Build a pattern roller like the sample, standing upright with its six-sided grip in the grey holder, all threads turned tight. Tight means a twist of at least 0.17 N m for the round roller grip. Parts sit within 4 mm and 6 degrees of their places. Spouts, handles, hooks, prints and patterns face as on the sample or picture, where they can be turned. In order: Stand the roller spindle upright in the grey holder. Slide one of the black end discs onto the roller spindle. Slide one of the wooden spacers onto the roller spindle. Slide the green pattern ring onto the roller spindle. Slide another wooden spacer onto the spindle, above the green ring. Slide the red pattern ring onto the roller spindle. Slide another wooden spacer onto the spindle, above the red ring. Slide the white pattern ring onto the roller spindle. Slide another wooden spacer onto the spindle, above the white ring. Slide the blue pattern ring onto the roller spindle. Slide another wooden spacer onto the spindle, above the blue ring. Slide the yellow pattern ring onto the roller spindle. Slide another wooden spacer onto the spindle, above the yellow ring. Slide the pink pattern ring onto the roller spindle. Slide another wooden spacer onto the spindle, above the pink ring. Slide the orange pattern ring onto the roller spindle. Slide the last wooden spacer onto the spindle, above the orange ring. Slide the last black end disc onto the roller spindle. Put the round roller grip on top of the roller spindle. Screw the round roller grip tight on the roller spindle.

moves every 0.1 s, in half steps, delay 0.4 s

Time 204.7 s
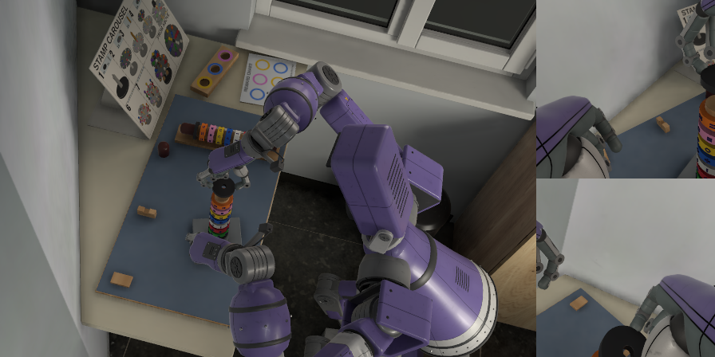C558 R507812438501599486400500496031t515515609i516578609m506545563r490542556e563796507 L503821403512594532594500465038t515489614i515417615m506456574r490460566e541812315

R500512500
R500512500
R500512500
R500512500
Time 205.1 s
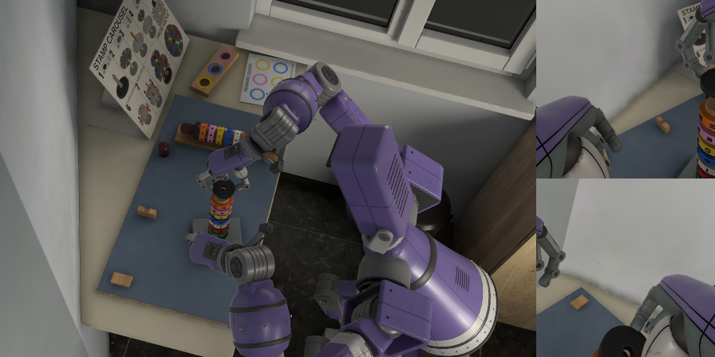C558 R507813437500599486400500496031t515515609i516578609m506545563r490542556e563797507 L503821403512594532594500465038t515489614i515417615m506456574r490460566e541812315

R500512500
R500512500
R500512500t501508498i501493499r500501500
R500510500
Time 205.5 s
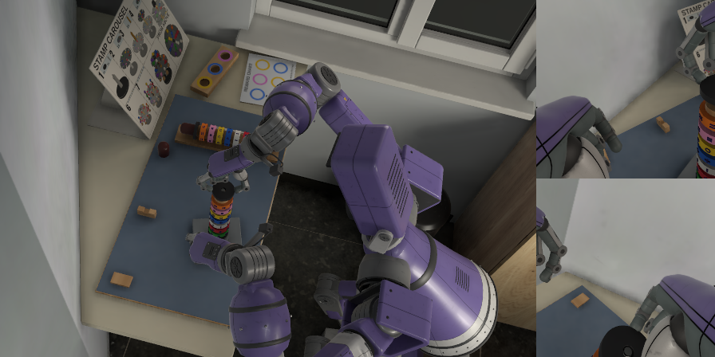C558 R507816437501599486400500496031t515515610i516578609m506545563r490542556e562798508 L503821403512594532594500465038t515489614i515417615m506456574r490460566e541812315

R500506500
hold
hold
R500504500
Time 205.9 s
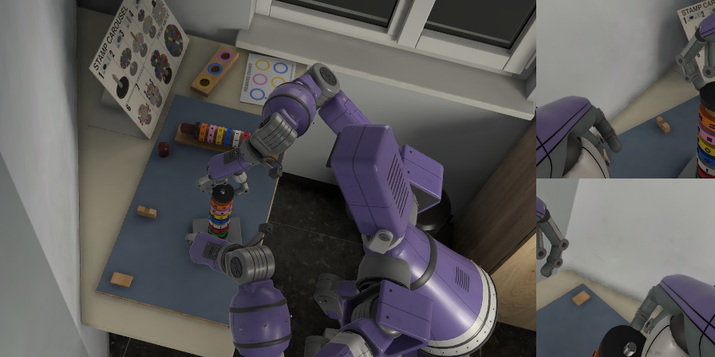C558 R507818438500599486400500496031t515515609i516578609m506545563r490543556e562799509 L503821403512594532594500465038t515489614i515417615m506456574r490460566e541812315

R500508500t500506499i500494499
R500506500t500502500i500498500
R500500500t500499501i500500501
Rt500499502i500501502
Rt499498504i500502504
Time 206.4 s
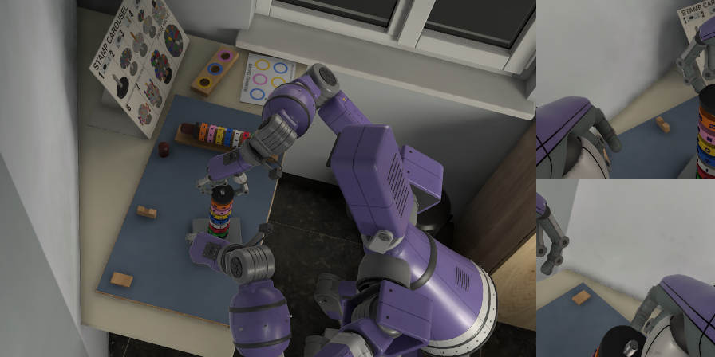C558 R507819437500599486400500496031t515515609i516578610m506545563r490543556e562800509 L503821403512594532594500465038t515489614i515417615m506456574r490460566e541812315

Ri500502505
Rt500497505i500503505
R500500502m500499504r500499503
R500500510t501498502i500502501m500500506r500498506
R499498524t500498501m500500506r500497507
